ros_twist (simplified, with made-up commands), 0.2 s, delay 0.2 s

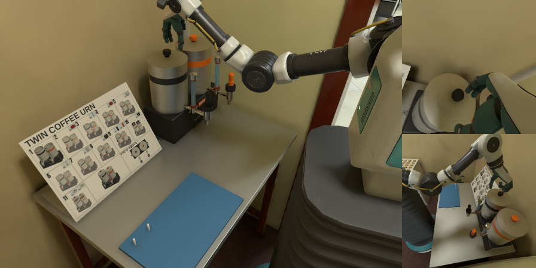R 630 -389 404, 1 0 -100, 80 -60 1, 60, tips 15 9 124, 24 85 126, 6 84 125, -10 40 66, -21 39 60. Base. Camera 232 556 833, 23 -73 -64, -95 -30 1

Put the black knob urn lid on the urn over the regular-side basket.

twist: {linear: {x: -0.090, y: 0.027, z: 0.010}, angular: {x: 0.00, y: 0.00, z: 0.00}}
gripper: {position: 0.060}
thumb: {thumb_x: 0.000, thumb_y: 0.000, thumb_z: 0.000}
index: {index_x: 0.000, index_y: 0.000, index_z: 0.000}
middle: {middle_x: 0.000, middle_y: 0.000, middle_z: 0.000}
ring: {ring_x: 0.000, ring_y: 0.000, ring_z: 0.000}
little: {little_x: 0.000, little_y: 0.000, little_z: 0.000}
cmd_vel: {linear: {x: 0.000, y: 0.000}, angular: {z: 0.00}}
